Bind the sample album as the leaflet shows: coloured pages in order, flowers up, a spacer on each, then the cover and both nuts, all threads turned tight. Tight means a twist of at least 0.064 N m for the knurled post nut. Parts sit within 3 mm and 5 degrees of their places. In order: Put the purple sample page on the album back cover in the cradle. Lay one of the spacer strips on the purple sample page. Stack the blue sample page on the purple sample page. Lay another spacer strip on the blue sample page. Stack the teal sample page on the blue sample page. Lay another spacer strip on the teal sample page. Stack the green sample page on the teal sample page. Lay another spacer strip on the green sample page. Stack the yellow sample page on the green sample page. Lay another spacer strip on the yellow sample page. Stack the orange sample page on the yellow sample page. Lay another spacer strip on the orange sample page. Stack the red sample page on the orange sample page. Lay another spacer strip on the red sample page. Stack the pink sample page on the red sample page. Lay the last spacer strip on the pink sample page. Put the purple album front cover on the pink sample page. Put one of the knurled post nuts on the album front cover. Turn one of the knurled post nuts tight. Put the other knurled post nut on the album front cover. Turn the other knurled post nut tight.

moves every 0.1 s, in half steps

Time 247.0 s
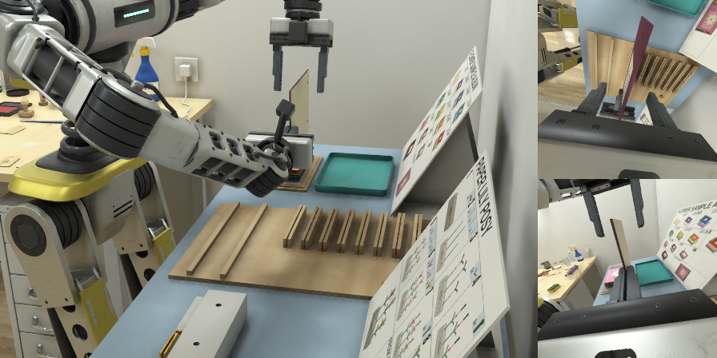C521 R510599564522500598598500478002e454564465 L514585577494597475597500477070e512534663

R496500510501500504500 L500488503
R490500521501500510500 L503476511501502499500
R484500535503502517500 L504466527501508499500
R477502551503502523500 L501470541501516499500
R470504566504502530500 L501490555501526496500
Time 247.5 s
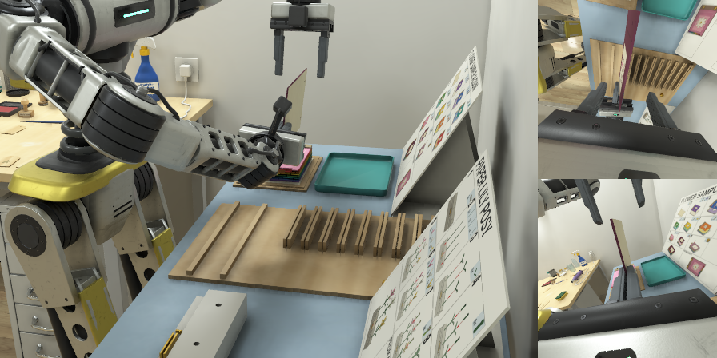C521 R506600573523502597596514477002e455566467 L514578583493597476595499469070e509534667

R466502576505504534500 L501510564503534494500
R466502579505504537500e511538531 L501520566506536494500
R466502579505502537500e513538535 L500520565506538494500
R466504576505502537500e508546540 L500520565506538494500
R469506573505504537500e501554541 L501520566504538493500
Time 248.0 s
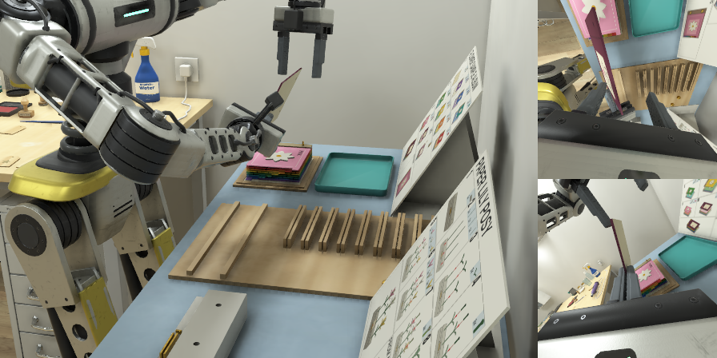C521 R497601594525505597585547476002e458576475 L514583601492598482579496439070e499540678

R476510564505504537500 L500520568503536494500
R483514556505504537500 L500520568504536496500
R491518548505504537500 L501520566506538494500
R494520542505504537500 L503520565506538494500
R497524537505502537500 L501520566506538494500
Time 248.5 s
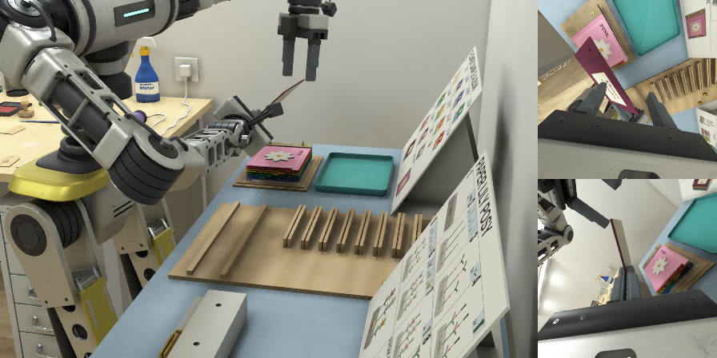C521 R494605608525509596563574476002e458588486 L515589619492599488554495416070e485545687

R500526534504502535500 L500522568506538494500
R504526530504504535500 L498526566504538493500
R507526527505504537500 L497530565503538494500e443522517
R507528524505504537500 L493536566504538496500e438528517
R508528525505504537500 L490542566506536494500e433522515
